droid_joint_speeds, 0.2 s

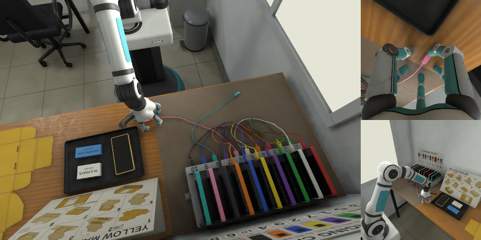R joints -1 25 107 9 47 -164, 573 39 839, 1 11 -99, -94 35 3, 62, tips 0 -39 147, 36 -12 147, 23 31 147, -22 32 147, -37 -12 147. Torso joints 564. Base. Camera 920 128 1599, -39 5 -92, 18 98 -2

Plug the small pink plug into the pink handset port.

[-0.01, -0.09, -0.02, -0.01, 0.10, 0.03, 0.61, 0.000, 0.000, 0.000, 0.005, 0.001, -0.001, 0.000, 0.000, 0.000, 0.000, 0.000, 0.000, 0.000, 0.000, 0.000, 0.000, 0.000, 0.000, 0.00]
